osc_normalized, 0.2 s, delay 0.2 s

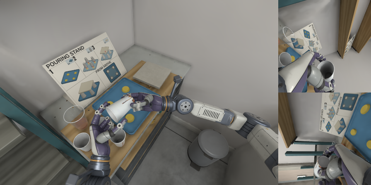R 567 -92 1125, 6 91 41, 91 12 -39, 40, tips 15 17 125, 24 71 125, 6 73 125, -10 42 60, -21 40 54. L 558 -26 1128, 14 -92 38, -99 -12 7, 80, tips 15 1 125, 23 -94 126, 6 -94 125, -10 -40 66, -21 -39 59. Base. Camera 320 50 1515, 51 -40 -77, -63 -78 -1

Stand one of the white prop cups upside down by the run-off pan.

[0.124, -0.132, -0.007, -0.167, -0.024, -0.001, 0.48, 0.000, 0.000, 0.000, 0.000, 0.000, 0.000, 0.000, 0.000, 0.000, 0.000, 0.000, 0.000, 0.000, 0.000, 0.000, 0.023, 0.103, -0.023, 0.159, -0.007, -0.028, -0.66, 0.000, 0.000, 0.000, 0.000, 0.000, 0.000, 0.000, 0.000, 0.000, 0.000, 0.000, 0.000, 0.000, 0.000, 0.000, 0.000, 0.000, 0.000]
